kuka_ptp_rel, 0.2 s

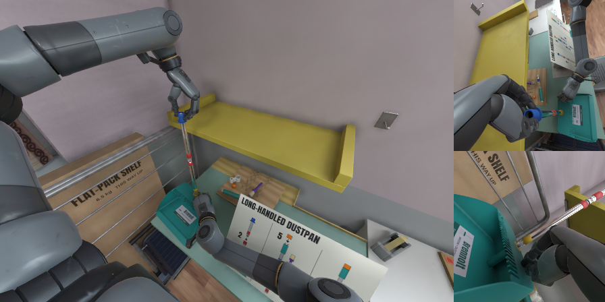R joints 48 -11 -97 51 -44 -42 95, 450 339 918, 60 26 -76, 40 73 56, 0, tips 13 46 120, 24 52 125, 6 54 126, -13 47 121. L joints -34 125 49 90 133 -87 -45, 481 409 1327, -16 32 -93, -45 82 36, 14, tips 17 -33 122, 25 -63 124, 6 -62 125, -14 -58 121. Torso joints 788. Head 29 38. Camera 123 39 1556, 69 38 -61, 48 -88 0

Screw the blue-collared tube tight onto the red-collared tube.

L: PTP_REL {A1 -3.04, A2 2.89, A3 1.99, A4 -3.25, A5 3.81, A6 -4.97, A7 -22.65}
L: GRIP(0.0)
